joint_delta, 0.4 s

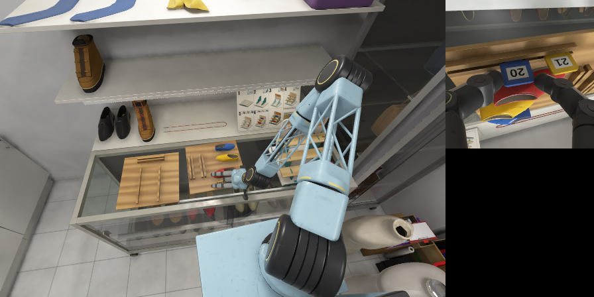R joints 36 71 25 137 -7 -45 -112, 529 25 955, 49 25 -84, -1 96 28, 37, tips 0 -32 175, 30 111 168, 0 28 178, -30 111 167. Torso joints 818. Base. Head -12 53. Camera 13 188 1961, 58 -12 -80, -20 -98 0

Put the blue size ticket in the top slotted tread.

R500468507519508509510485t500506498i500487508m500490497r500487508
